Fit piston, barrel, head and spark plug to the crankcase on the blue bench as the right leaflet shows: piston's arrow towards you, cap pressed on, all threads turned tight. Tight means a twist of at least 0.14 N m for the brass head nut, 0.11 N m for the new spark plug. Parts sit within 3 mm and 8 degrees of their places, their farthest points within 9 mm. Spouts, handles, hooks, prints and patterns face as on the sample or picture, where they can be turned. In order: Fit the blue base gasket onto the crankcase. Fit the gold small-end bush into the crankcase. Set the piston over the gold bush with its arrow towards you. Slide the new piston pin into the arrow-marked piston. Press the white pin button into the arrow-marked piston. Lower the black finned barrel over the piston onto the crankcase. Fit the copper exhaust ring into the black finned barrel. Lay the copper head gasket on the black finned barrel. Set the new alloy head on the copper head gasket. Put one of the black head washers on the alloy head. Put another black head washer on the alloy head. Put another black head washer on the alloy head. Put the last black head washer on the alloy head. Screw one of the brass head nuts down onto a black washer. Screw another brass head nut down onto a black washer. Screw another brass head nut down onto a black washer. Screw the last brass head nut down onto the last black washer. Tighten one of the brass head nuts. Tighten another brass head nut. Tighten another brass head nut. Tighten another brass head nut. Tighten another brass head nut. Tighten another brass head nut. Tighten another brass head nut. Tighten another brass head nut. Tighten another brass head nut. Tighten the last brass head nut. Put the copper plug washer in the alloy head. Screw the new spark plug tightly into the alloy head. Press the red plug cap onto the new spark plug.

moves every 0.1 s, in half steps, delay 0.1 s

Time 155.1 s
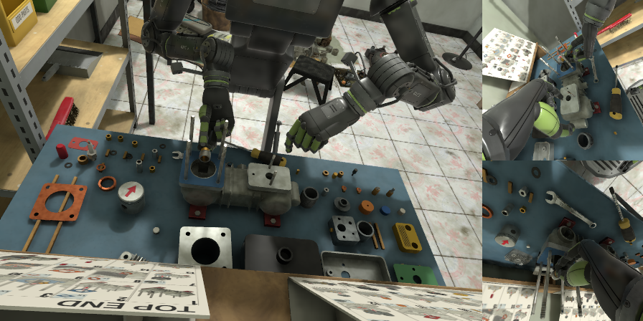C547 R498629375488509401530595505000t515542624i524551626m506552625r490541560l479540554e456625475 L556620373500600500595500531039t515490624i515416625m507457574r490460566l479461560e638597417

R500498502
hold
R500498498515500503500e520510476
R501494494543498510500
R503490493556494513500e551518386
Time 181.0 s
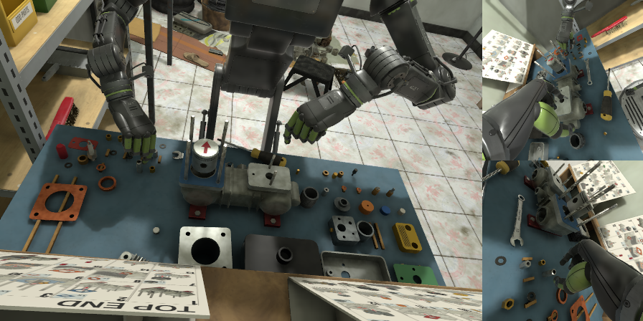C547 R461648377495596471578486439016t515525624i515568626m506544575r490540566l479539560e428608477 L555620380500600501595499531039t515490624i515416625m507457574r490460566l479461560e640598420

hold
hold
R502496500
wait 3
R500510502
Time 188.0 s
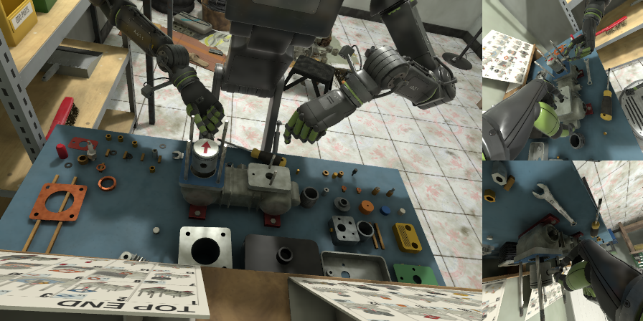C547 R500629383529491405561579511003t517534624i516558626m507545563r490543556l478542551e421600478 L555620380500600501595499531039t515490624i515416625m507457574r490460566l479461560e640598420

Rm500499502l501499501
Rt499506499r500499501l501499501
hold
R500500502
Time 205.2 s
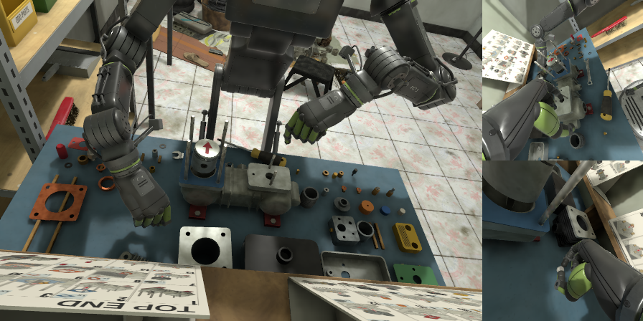C547 R474654339493599491582500442003t518533607i518557608m507544563r490541557l478542551e444611428 L555620380500600501595499531039t515490624i515416625m507457574r490460566l479461560e640598420

R457464561471470528500r500502499
R464466564472470532500
R474466566470470532500
R487468570469468531500
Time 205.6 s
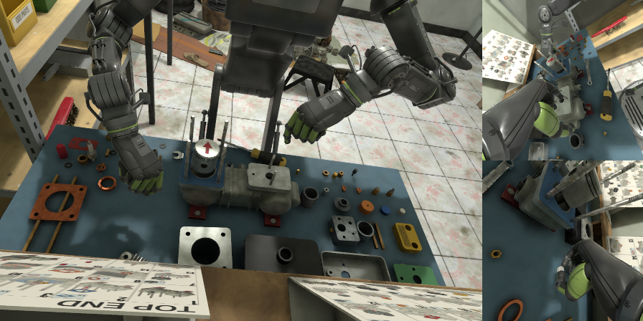C547 R465646352476591466591509460003t518533607i518557608m507545563r490543556l478542551e431609444 L555620380500600501595499531039t515490624i515416625m507457574r490460566l479461560e640597420

R498470572472468532500
R510474573472468532500e464468576
R523478575469468531500e475472578
R531478575469468531500e484474574
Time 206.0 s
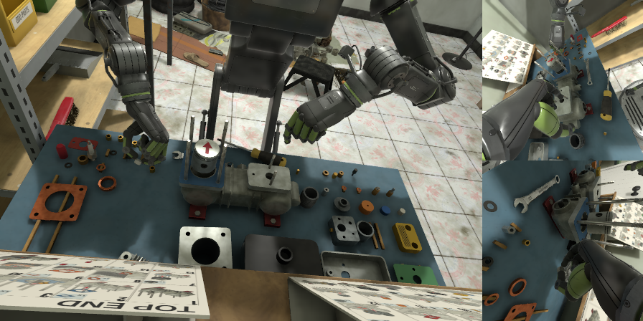C547 R465639368468569436595527481003t518533607i518557608m507545563r490543556l478542551e419600466 L555620380500600501595499531039t515490624i515416625m507457574r490460566l479461560e640598420

R537478576470468532500
R544482567470470532500t499502498i501495497
R549486553469470531500r499500501l501500501
R556490536471468530500t499500499i501497498m500500502r500499502l501499502
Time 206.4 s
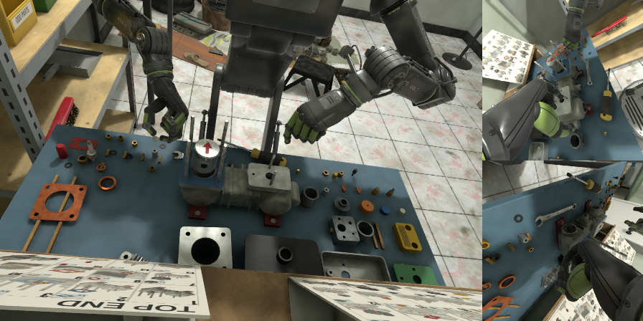C547 R474634382472544415589546494003t518533607i518558608m507545563r490543556l478542551e420597480 L555620380500600501595499531039t515490624i515416625m507457574r490460566l479461560e640598420

R561494519472468532500m500500503r500499503
R568492503470468532500t499501499m500499504r500499503l501499502
R572486494469470531500
R571484490473472528500t500502498i500496498m500500501l500500501
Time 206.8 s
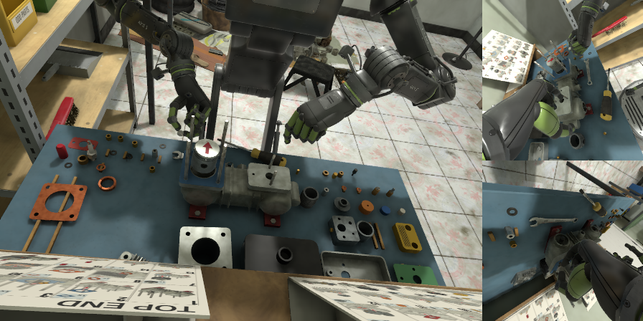C547 R489631383486517402576565501003t517533607i519557608m506544567r490542559l479541554e426604482 L555620380500600501595499531039t515490624i515416625m507457574r490460566l479461560e640598420

R562486486476474525500t500503498m500500499r500500499
R546492473482480520500i501495498m500501498l500500499
R528496458488488513500t500504498m500501498r500501498l500501498e516524456
R515496462495494505500m500501498r500501498e509516464
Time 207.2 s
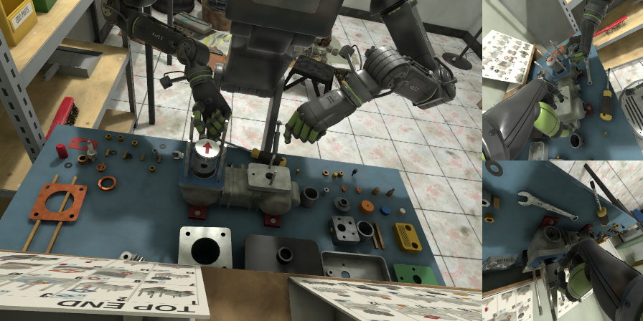C547 R499629379498502400566575501003t517533607i519557608m507544566r490542559l478541553e430610476 L555620381500600501595499531039t515490624i515416625m507457574r490460566l479461560e640598420

R505498483m500500498r500501498l500501498e500504482
R500500498e497500496
R498498502e498498500
Re498498500
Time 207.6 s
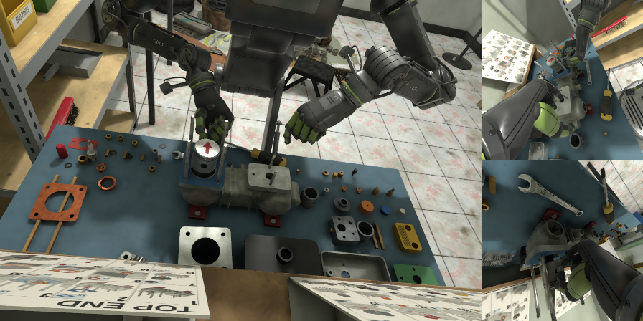C547 R501629375500501400565576501003t517533607i519557608m507545563r490543556l478542551e432612472 L555620380500600501595499531039t515490624i515416625m507457574r490460566l479461560e640598420

hold
hold
R500500498
R499500496502500500500
hold
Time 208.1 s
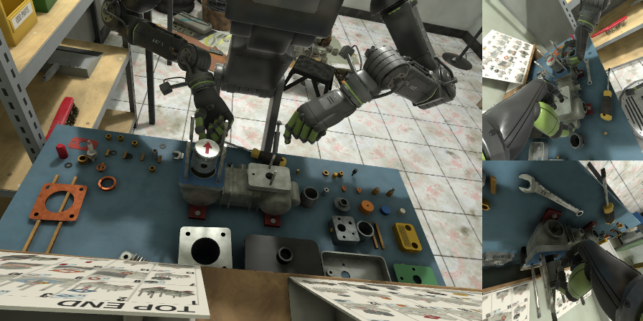C547 R501629374500502400565576501003t517533607i519557608m507545563r490543556l478542551e431612471 L555620380500600501595499531039t515490624i515416625m507457574r490460566l479461560e640597420

hold
hold
R501498496
R500498490
R500496492
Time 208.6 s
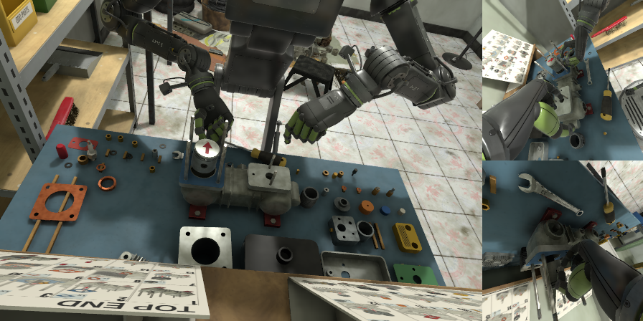C547 R501629373500502400565576502003t517533607i519557608m507545563r490543556l478542551e431612469 L555620380500600501595499531039t515490624i515416625m507457574r490460566l479461560e640597420

hold
R500498502
hold
hold
R500498498
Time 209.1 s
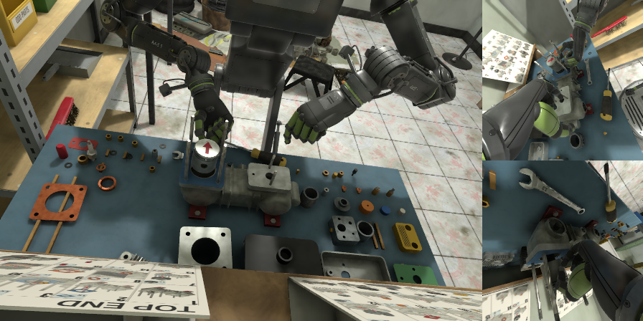C547 R501629372500502400565576502003t517533607i519557608m507545563r490543556l478542551e431612469 L555620380500600501595499531039t515490624i515416625m507457574r490460566l479461560e640597420

R499498494
hold
R499498496
hold
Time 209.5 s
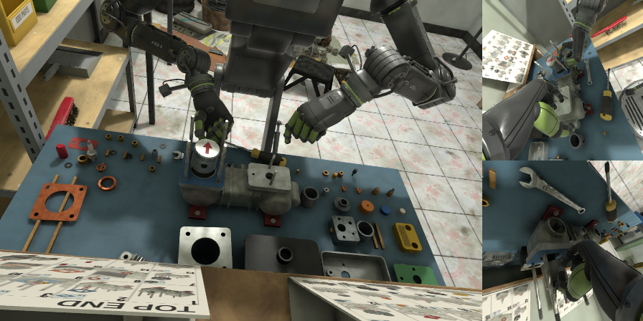C547 R501629372500502400565576502003t517533607i519558608m507545563r490543556l478542551e431612468 L555620381500600501595499531039t515490624i515416625m507457574r490460566l479461560e640597420

hold
Rt501502499i501496498
Rt500501499i500499499
Rt500499500i500501500
Rt500497500i500502500
Ri500502500
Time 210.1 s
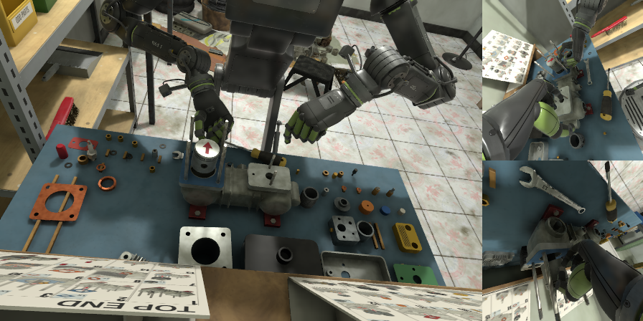C547 R501629372500502400565576502004t517533606i519558608m507545563r490543556l478542551e431612468 L555620381500600501595499531039t515490624i515416625m507457574r490460566l479461560e640597420

hold
R500498502t500501500
R501498506
R500498512
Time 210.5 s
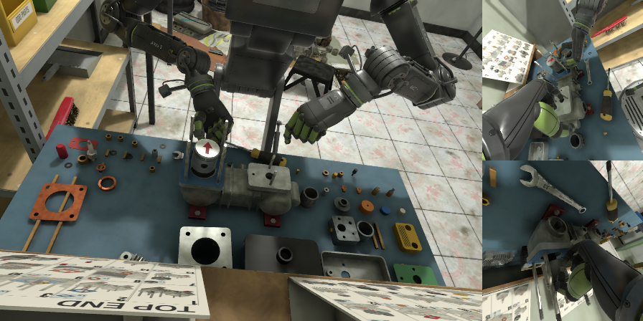C547 R501629371500502400565576502006t517531606i519560608m507545563r490543556l478542551e431612468 L555620380500600501595499531039t515490624i515416625m507457574r490460566l479461560e640597420

R501498514t500501500i499502500m500499504r500498503l501498502
R500498512i499501500m500500506r500499503l500499503
R502498508m500500506r500498507l500498506
Rt501500500m500500506l500499504
